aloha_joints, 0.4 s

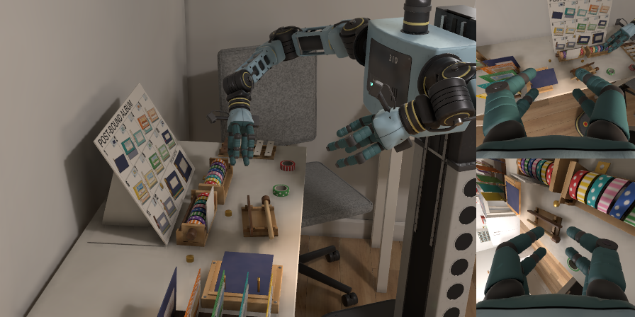R joints 61 65 -77 113 -78 44 -50, 461 -118 110, 19 69 -70, -3 -71 -71, 32, tips 19 -24 131, 19 24 130, -19 24 131, -19 -23 131. L joints 62 126 -59 132 149 -39 38, 400 329 318, 65 -54 -53, -64 -77 0, 56, tips 19 36 131, 19 -36 131, -19 -36 131, -19 36 131. Torso joints 684. Base. Camera 942 1350 814, -28 -87 -42, -95 31 0
[1.089, 2.201, -1.026, 2.303, 2.609, -0.688, 0.658, 0.50, 0.019, 0.036, 0.131, 0.019, -0.036, 0.131, -0.019, -0.036, 0.131, -0.019, 0.036, 0.131, 1.068, 1.139, -1.336, 1.974, -1.355, 0.771, -0.876, 0.28, 0.019, -0.024, 0.131, 0.019, 0.024, 0.130, -0.019, 0.024, 0.131, -0.019, -0.023, 0.131, 0.684, 0.000, 0.000, 0.000]

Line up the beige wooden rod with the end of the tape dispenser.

[1.089, 2.201, -1.026, 2.303, 2.609, -0.688, 0.658, 0.51, 0.019, 0.037, 0.131, 0.019, -0.037, 0.130, -0.019, -0.036, 0.131, -0.019, 0.037, 0.131, 1.076, 1.120, -1.383, 2.041, -1.408, 0.717, -0.139, 0.29, 0.019, -0.024, 0.131, 0.019, 0.025, 0.131, -0.019, 0.025, 0.131, -0.019, -0.024, 0.131, 0.684, 0.000, 0.000, 0.000]
